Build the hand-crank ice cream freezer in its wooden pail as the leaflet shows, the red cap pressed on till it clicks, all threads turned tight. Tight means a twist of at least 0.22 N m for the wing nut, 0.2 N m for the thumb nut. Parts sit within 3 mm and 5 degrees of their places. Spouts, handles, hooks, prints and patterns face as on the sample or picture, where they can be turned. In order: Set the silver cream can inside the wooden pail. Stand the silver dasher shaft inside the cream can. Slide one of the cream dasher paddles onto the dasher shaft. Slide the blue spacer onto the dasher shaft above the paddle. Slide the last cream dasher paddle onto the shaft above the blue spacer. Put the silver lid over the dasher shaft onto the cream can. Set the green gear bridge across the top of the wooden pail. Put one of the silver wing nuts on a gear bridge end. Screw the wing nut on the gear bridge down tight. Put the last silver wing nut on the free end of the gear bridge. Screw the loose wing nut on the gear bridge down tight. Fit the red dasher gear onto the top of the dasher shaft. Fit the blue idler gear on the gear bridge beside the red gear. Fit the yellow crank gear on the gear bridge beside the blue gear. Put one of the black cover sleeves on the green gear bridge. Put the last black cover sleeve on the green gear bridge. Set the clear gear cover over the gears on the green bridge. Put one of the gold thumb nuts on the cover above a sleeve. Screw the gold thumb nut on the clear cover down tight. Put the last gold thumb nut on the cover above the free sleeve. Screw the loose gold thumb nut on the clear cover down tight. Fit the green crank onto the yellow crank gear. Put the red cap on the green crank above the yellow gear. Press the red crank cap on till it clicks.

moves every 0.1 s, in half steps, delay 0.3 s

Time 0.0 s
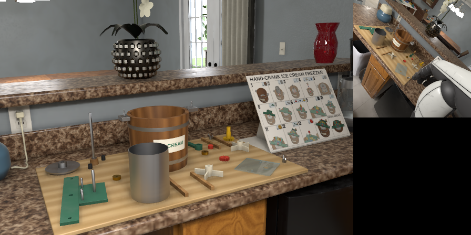C514 R637518443500600500430500571136t521485675i530648677m506649678r482650673l460647646e591475354

hold
R497494499
R497480499e500482500
R500464500e500464500
R500452500e501456502
R500448500e501458502
R497454499e500458500
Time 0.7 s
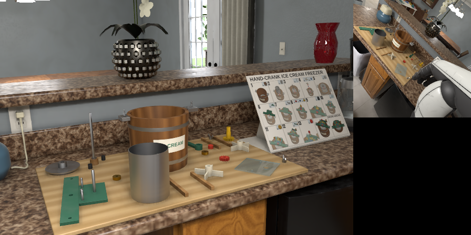C514 R637514443500600500430500571136t521485675i530648677m506649678r482650673l460647646e591471354

R497460499e500458500
R498464501e500460500
R500474500e499462498
hold
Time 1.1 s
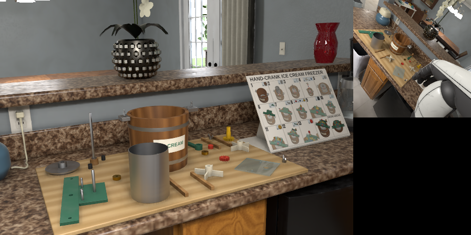C514 R637504443500600500430500571136t521485675i530648677m506649678r482650673l460647646e591462354

hold
hold
hold
hold
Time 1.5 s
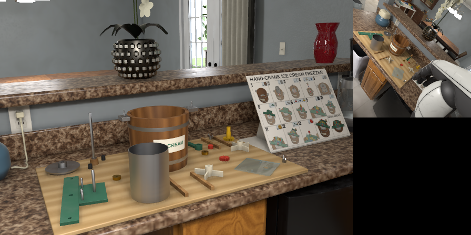C514 R637501443500600500430500571136t521485675i530648677m506649678r482650673l460647646e591457354

B502500498
B510498490
B523495477
B537492463
B547490453
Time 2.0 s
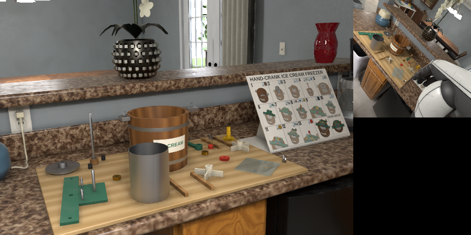C514 R638501443500600500430500572136t521485675i530648677m506649678r482650673l460647646e590457355

B554488446
B557487443
B555487444
B548489450
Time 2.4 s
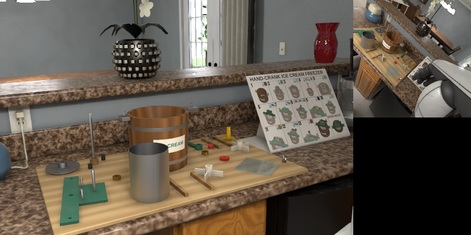C514 R640501453500600500439500579136t521484675i530648677m506649678r482650673l460647646e582457373

B539491460
B527494472
B513497486
R500498494
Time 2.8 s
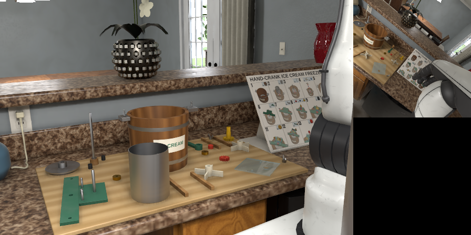C514 R646501467500600499454500589136t521484675i530648677m506649678r482650673l460647646e575457395

hold
hold
hold
hold
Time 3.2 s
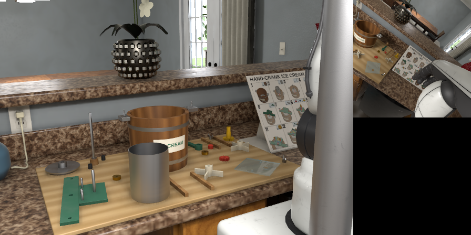C514 R648501468500600500456500590136t521484675i530648677m506649678r482650673l460647646e575457399

hold
hold
hold
Ri498500500m500486500r500495501
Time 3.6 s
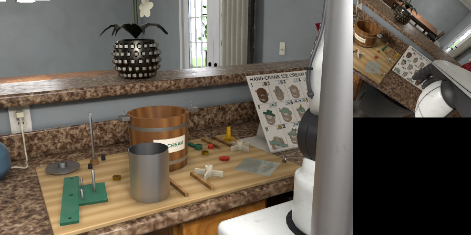C514 R648501468500600500456500590136t521484675i530648677m506649678r482650673l460647646e575457399

Ri495500500m500451489r500467498l502482507
Ri493500499m502423457r502419471l506440504
Ri494500499m503433436r503417436l510413472
Rm504466448r503449428l508433436
Rr501487452l503471440
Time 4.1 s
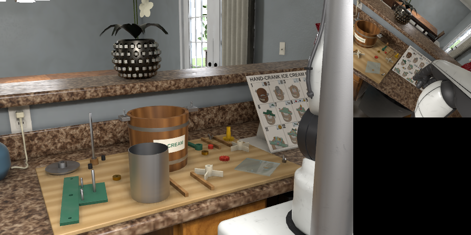C514 R648501468500600500456500590116t521485675i525648677m505596664r483607668l463622654e575457399

Rm500497490r501500482l500498467
Rm500499493r500501495l501500494
Rm500500495l501500497
R493502503t500505501i500489502l501501497
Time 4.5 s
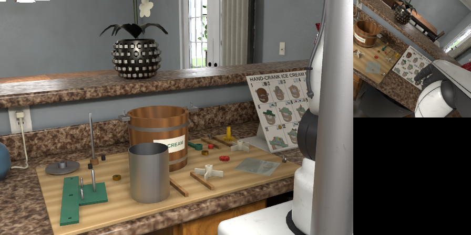C514 R648501468500600500456500590099t521484675i522648676m509562611r485557596l469555589e575457399

R481504507497500499500t500511501
R458508514494498500500t500505501i500489502m500500499r500500499
R433514521489496500500t500513503i500485502m500500496r500500497l500501497
R415520529487496501500t500503500i499500500m499500500r500499500l500500499
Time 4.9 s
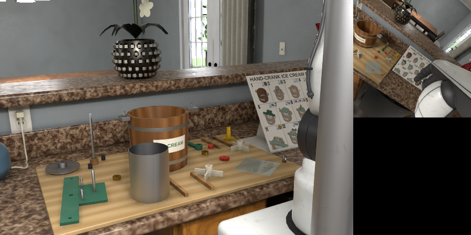C514 R645501469500600498456502590086t522492676i522638678m509562606r486557594l470555585e574457398

R402524534487496499500t500509501i500495501m500500499r500500499l500500499
R400526534487494499500t500495499i500508499m500500502r500500502l500499502
R396526536487494501500t500497499i500504499
R395526534488494502500
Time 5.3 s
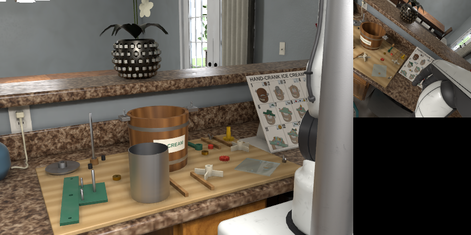C514 R626507475501599487453512588076t522500678i521631679m509562604r486557593l470556583e567458393

R394526532490496502500l501500500
R396528529490496502500
R395528528490496502500
R396528525492496501500
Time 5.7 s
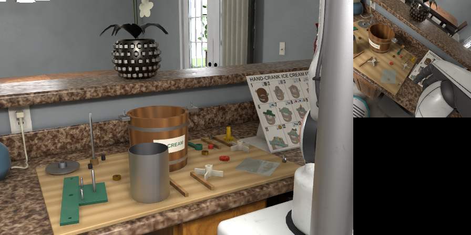C514 R606512481502598478450520584082t522496677i521637678m509562605r486557594l469555585e566458388

R396530521494496502500
R395532517496496501500
R395534512496498501500
R397534505
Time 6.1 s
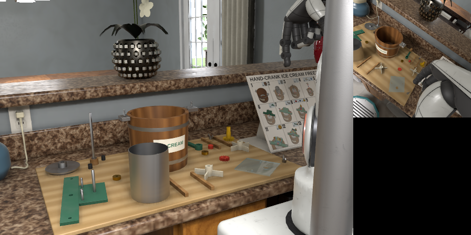C514 R583518487504595470448527581082t522496677i521637678m509562605r486557594l470555585e568458385

R397536499
R396536491506500504500
R398536486508502503500
R400536479508504505500
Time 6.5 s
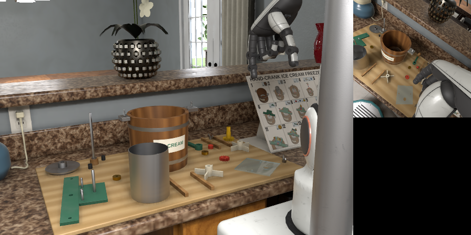C514 R560526488505594467447530579082t522496677i521637678m509562605r486557594l470555585e572459382

R401536476510504505500
R403540471512504504500
R402540467514504503500
R403540465515506505500
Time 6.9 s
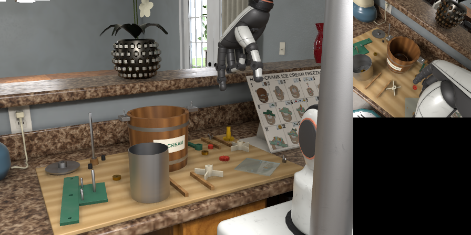C514 R538534484504596472448526581082t522496677i521637678m509562605r486557594l470555585e577460377

R405540464515506505500
R408542462515504505500
R408542461515504505500
R405542459515506505500
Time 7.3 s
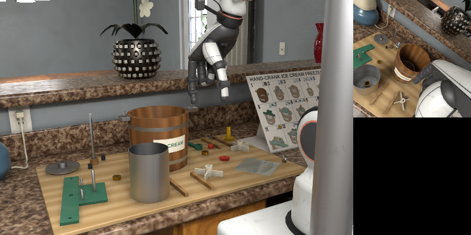C514 R516544477503598481451518585082t522496677i521637678m509562605r486557594l470555585e586461375

R405542459517506504500
R413542463514504503500
R421544466512502504500
R441540475510502503500
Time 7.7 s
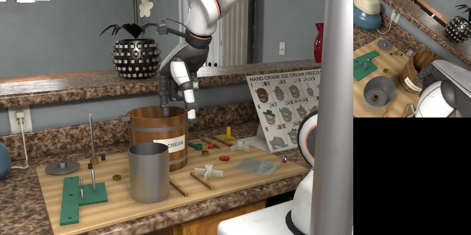C514 R495553469502600493454507588082t522496677i521637678m509562605r486557594l470555585e591461383

R472532487
R492522497
R501510502
R503502501
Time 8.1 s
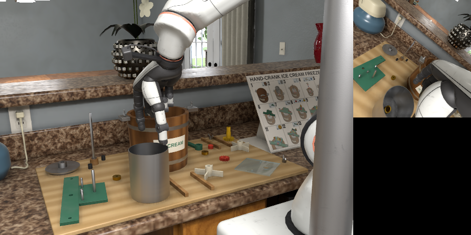C514 R482562464501600500455501589082t522496677i521637678m509562605r486557594l470555585e586459391

R502500499501500502500
hold
hold
hold
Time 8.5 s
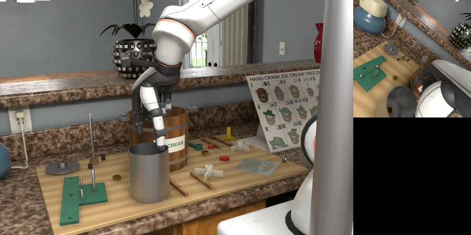C514 R482563464500600500455500589082t522496677i521637678m509562605r486557594l470555585e585458391

hold
R503498501
hold
R504498500
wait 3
R496506501
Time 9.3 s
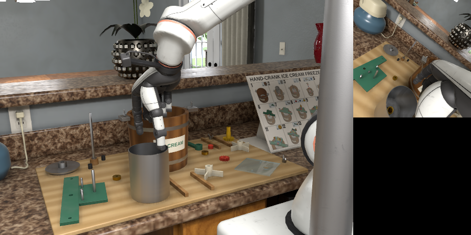C514 R483563464500600500455500589082t522496677i521637678m509562605r486557594l470555585e586459391

R492516501
R493526498
R497532499
R500530500
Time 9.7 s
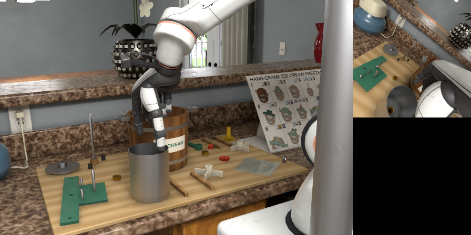C514 R481565464500600500455500589082t522496677i521637678m509562605r486557594l470555585e584458392

R503522501
R502512499
R502502499
hold
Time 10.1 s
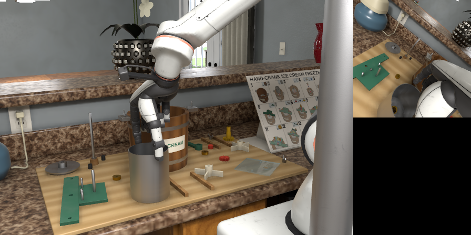C514 R481571464500600500455500589082t522496677i521637678m509562605r486557594l470555585e581458394

hold
Rt500503500i500496500
Rt500505500i500494500
Rt500505500
Rt500505500i500495500
Rt500505500i500494500
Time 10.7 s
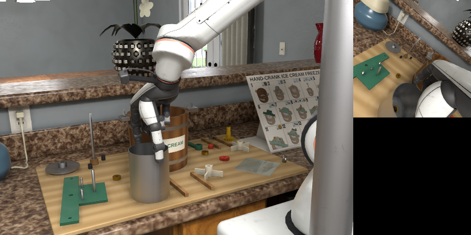C514 R481572464500600500455500589077t522498677i521633678m509562605r486557594l470555585e581458394

Rt500505500i500494500
Rt500499500i500494500
Rt499503500i500496500
Rt500510501i501491501m500500497r500501497l500501497
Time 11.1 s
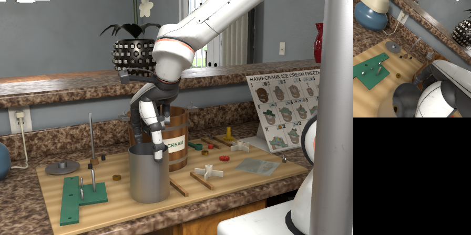C514 R481572464500600500455500589070t522503677i521627678m509562605r486557594l470555585e581458394

Rt500517501i501487501m500500495r500500496l501500496
Rt501517500i501485500r500500496l501501496
Rt501517500m500500495r500500496l501501496
Rm500500496r500500496l501501496
Rm500500496r500501496
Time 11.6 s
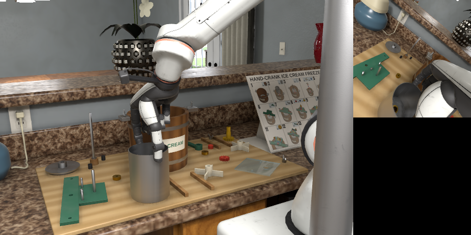C514 R481572464500600500455500589067t521505677i522625678m509562601r486557590l470556581e581458394

Rm500500496r500501496l500501497
Ri500485500m500500496r500501496l500501497
R503488501m501500496r500501496l500501497
R501472502m501501496r499501496l500501497
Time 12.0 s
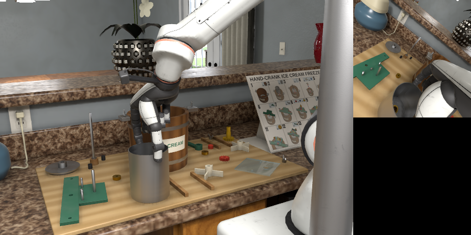C514 R481572464500600500455500589067t522505677i522625678m509562596r486558585l470557577e581458394

R492446507499504496500
R484426515499508492500m500502498r499502498l500501498
R471414526499512485500
R463410538497518480500
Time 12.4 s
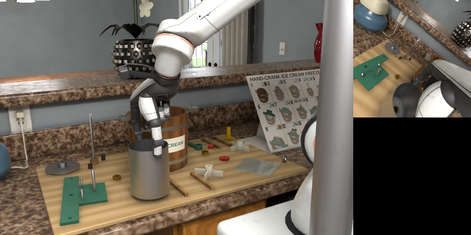C514 R480566465501600500456501590068t522505677i521625678m510563591r486559581l469559573e582458393

R457410544495520476500
R457410544495520476500
R462412547496518478500
R466414552495518481500
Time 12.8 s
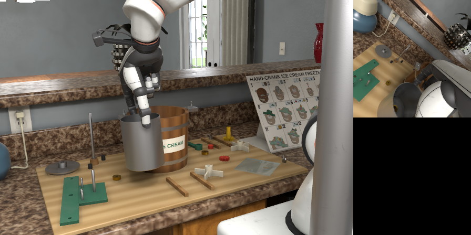C514 R473547472514599497468508594068t522505677i521625678m510564590r485560580l469559572e570457399

R473420564496516484500
R484430575498510490500
R503444585501502497500
R519462589501494504500
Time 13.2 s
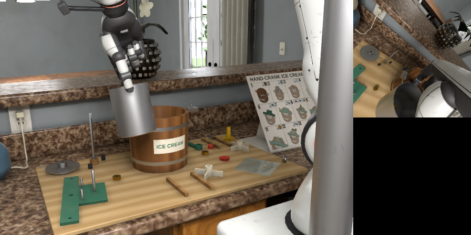C514 R466527486528596490484515598068t522505677i521625678m509564590r485560580l469559572e551461409

R537478591505486513500
R550490586508480521500
R560498573507478525500
R560506562508478527500
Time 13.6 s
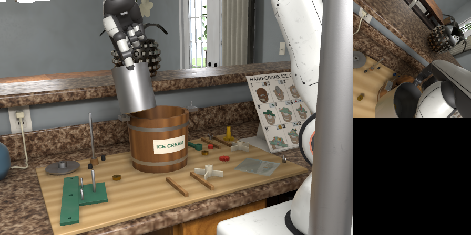C514 R470520506524597493477513596068t522505677i521625678m509564590r485560580l469559572e548463416

R557510553506478528500
R555516548506480526500
R540536532505488518500
R520558514504494509500t499516500i501485500m500500499r500501499
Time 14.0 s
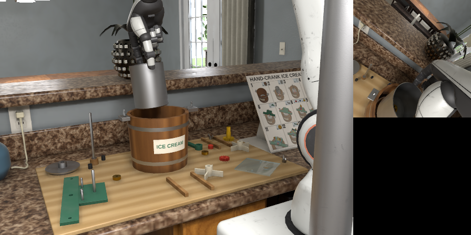C514 R480522518509600498461505592068t522505677i521625678m509564590r485560580l469559572e560460413

R507572502
R504574499
R501572497
R501570497
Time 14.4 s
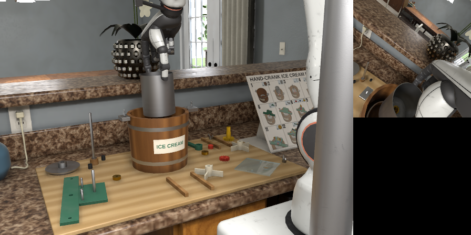C514 R485534523501600500454501589068t521505677i521625678m510564589r486560579l469559572e564459411

R501568497
R501560497
R503546497
R503530497
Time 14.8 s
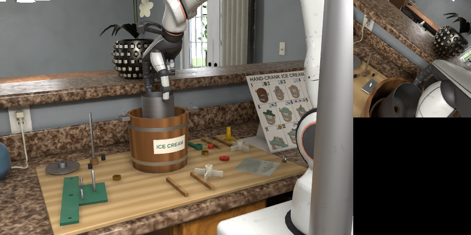C514 R485550523500600500455500589068t521505677i521625678m510564589r486561579l469559572e562460414

R504510499
hold
hold
hold
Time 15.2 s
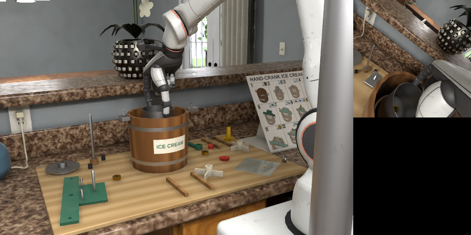C514 R484558523500600500455500589068t521505677i521625678m510564589r486561579l469559572e561460415

hold
hold
Rt502515500
R503496497
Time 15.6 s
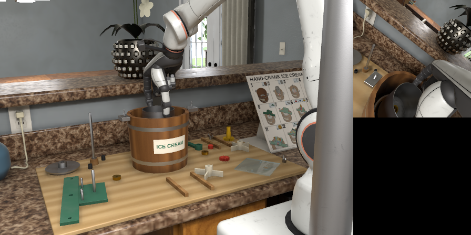C514 R485558523500600500455500589068t521505677i521625678m510564589r486561579l469559572e561460415

hold
R501496497
hold
hold
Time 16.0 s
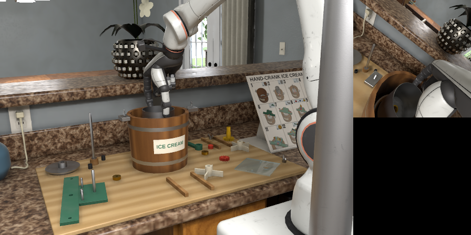C514 R485558523500600500455500589068t522505677i521625678m510564589r486561579l469559572e561460415

R504498499
R502502499
R501506497
R501508497501500497500
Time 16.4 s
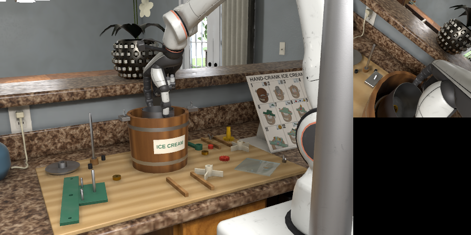C514 R485559523500600500455500589068t522505677i521625678m510564589r486561579l469559572e561460415

R501508497
R499508498
R502508499499502498500
R502508499
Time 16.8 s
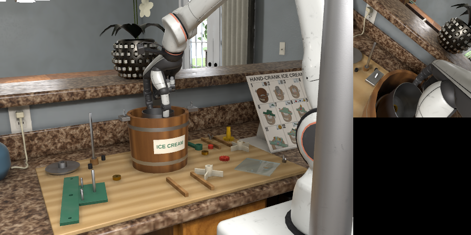C514 R484561522501600500455500589068t522505677i521625678m510564589r486561579l469559572e560460416

R501506497502500499500
R501506497t499516500
R501506497
R504508499
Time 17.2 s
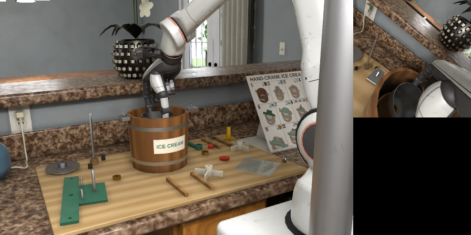C514 R484563522503600501455501589068t522505677i521625678m510564589r486561579l469559572e559461417

R504508499
R502508499
R501508497
R503508497
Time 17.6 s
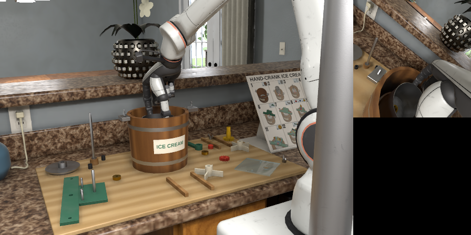C514 R484566522503600501455500589068t521505676i521625678m510564589r486561579l469559572e559461417

R504506499
R502502499t501516500
R502496499
hold
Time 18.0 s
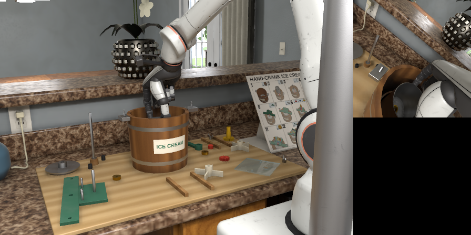C514 R484568522502600501455500589068t521505676i521625678m510564589r486561579l469559572e558461418

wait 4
R504498499t501512501i501488501
Rt500504500i500496500
Rt500499500i500501500
Rt500499500i500501500
Rt500498500i500501500
Rt500498500i500502500
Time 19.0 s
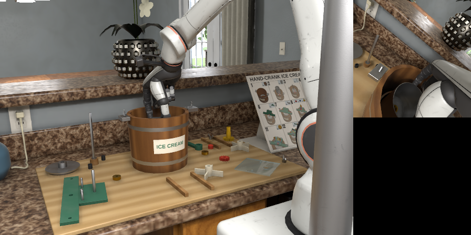C514 R484568522502600501455500589070t521504676i521627678m510564589r486561579l469559572e558461418

Rt500496500i500506500m500499503r500499502l500499502
Rt500497500i500505500m500499508r500496504
Rt500499500m499499508r500498509l500499506
Rt500501500m499500509r500499506l502496506
Rm500500508r500500504l501498508
Rm500499507r500500503
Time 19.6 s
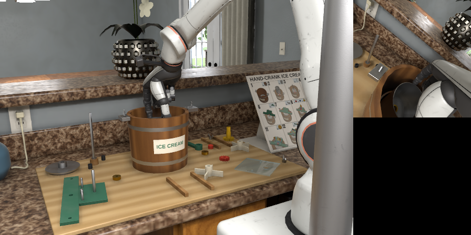C514 R484568522503600501455500589077t521499676i521632678m509563596r486557584l468558575e558461418

R501496497r500500503l500501504
R501486497r500500503l501500502
R502476499m500500501r500500503l501500502
R502470499r500500503
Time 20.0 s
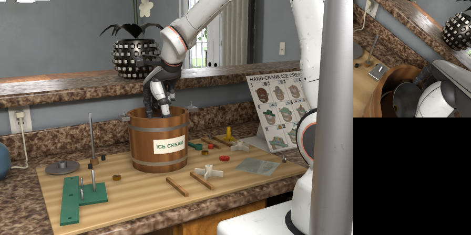C514 R484568522503600501455500589076t521500676i521632678m509562604r486558590l469556583e558461418

R502472499l500500501
R501482497
hold
hold
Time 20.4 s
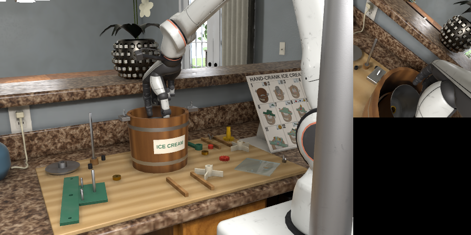C514 R484562522503600501455500589075t521500676i521632678m509562605r486558593l470556585e559460416

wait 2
R504494499t500504500i500497500
R504488499t500510500i500492500
R502476499t500513500i500488500
R502468499t500513500i500488500
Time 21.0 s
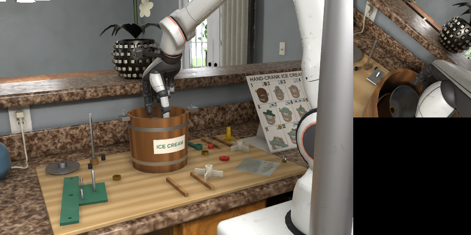C514 R484562522503600501455500589075t521500676i521632678m509562605r486558593l469556585e560460416

R502458499t500512500i500488500
R502452499t500511500i500488500
R493452498500502500500t500510500i500488500
R480462497498506501500t500509500i500488500
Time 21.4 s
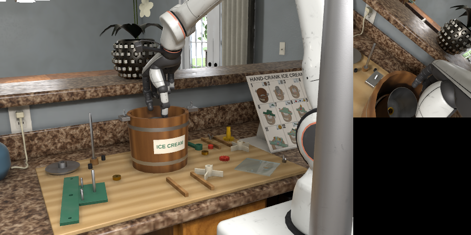C514 R484555522502600501455500590051t521517676i521617678m509562605r486558593l469556585e561460415

R461478498498510501500t500509500i500488500
R448494499500514500500t500509500i500488500
R442498499500516500500t500509500i500488500
R439498498500516500500t500510500i500489500
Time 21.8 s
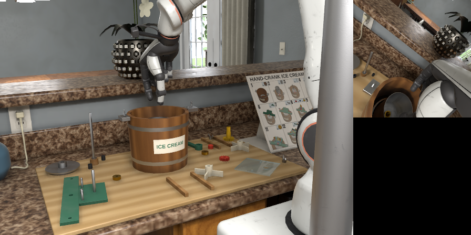C514 R479547522502600500459501591032t521529676i521602678m509562605r486558593l469556585e559460415

R439494498501518502500t500510500i500494500
R437494498501518502500t500499500
R439494498501518502500t500504499i501492498m500500498r500500499l501500498
R439500498501520502500t500503500i500499500m500500501r500500501l501500500
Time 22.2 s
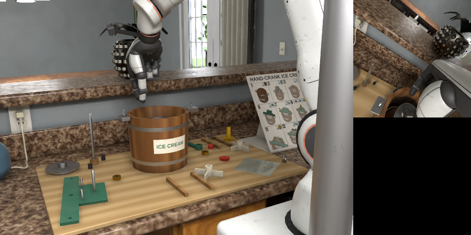C514 R465547522502600500472501596013t521541676i522589678m509562605r486558593l469556585e551463420

R437504498501520502500t500504500m500500501
R437506498501520502500t500503501
R439506498501518502500t500503499i500496499m500500499r500500499l500500499
R441504497501516502500t500502500i500500499m499500500r500499500l500499500
